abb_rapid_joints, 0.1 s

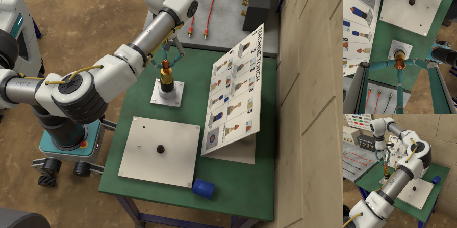R joints 112 17 -96 79 -73 93 76, 544 37 1042, 0 -1 -100, -97 26 0, 26, tips 0 -20 199, 17 9 200, -16 10 199. Torso joints 307. Camera 670 -634 1912, -8 47 -88, 99 13 -2
MoveAbsJ [112.3,17.5,-96.4,79.4,-73.2,92.9,76.2], vmax, fine, tool0;
g_MoveTo 25.7;
Set_thumb [0.0,-19.6,199.2];
Set_index [16.9,9.5,199.6];
Set_middle [-16.1,9.6,199.3];
Set_torso [307.4];

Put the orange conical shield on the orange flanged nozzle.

MoveAbsJ [112.1,17.6,-96.4,79.6,-73.4,92.6,76.2], vmax, fine, tool0;
g_MoveTo 11.1;
Set_thumb [0.0,-12.5,197.4];
Set_index [6.2,2.6,195.6];
Set_middle [-5.5,4.4,195.9];
